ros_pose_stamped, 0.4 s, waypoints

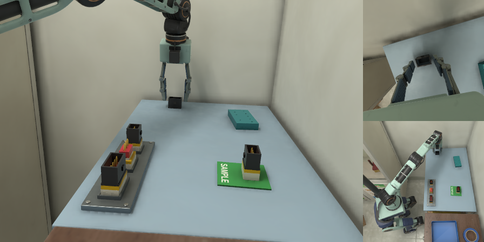R 621 424 47, 8 19 -98, 93 -37 0, 60. Base. Camera 306 -566 301, 31 90 -32, 95 -31 4
pose: {position: {x: 0.6211, y: 0.4241, z: 0.0475}, orientation: {x: -0.824, y: -0.557, z: -0.087, w: 0.056}}
gripper: {position: 0.0604}
base: {forward: 0.0000, left: 0.0000, turn_left: 0.000}

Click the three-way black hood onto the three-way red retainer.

pose: {position: {x: 0.6211, y: 0.4241, z: 0.0375}, orientation: {x: -0.825, y: -0.555, z: -0.085, w: 0.056}}
base: {forward: 0.0004, left: 0.0001, turn_left: 0.000}
